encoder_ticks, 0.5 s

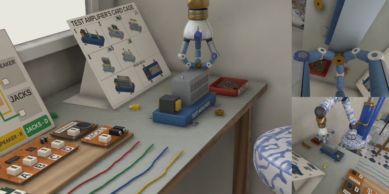R joints 43 27 59 101 -25 68 12, 494 14 112, 0 -1 -100, 98 20 -1, 19, tips 0 -21 132, 15 7 132, -13 7 132. Torso joints 407. Camera -461 1105 503, 70 -64 -32, -68 -73 -2
2541,2353,2722,3192,1761,2816,2185,19,0,-21,132,15,7,132,-13,7,132,407

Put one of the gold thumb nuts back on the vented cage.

2432,2280,2541,3201,1868,2777,2874,4,0,-12,128,6,2,127,-6,0,126,406
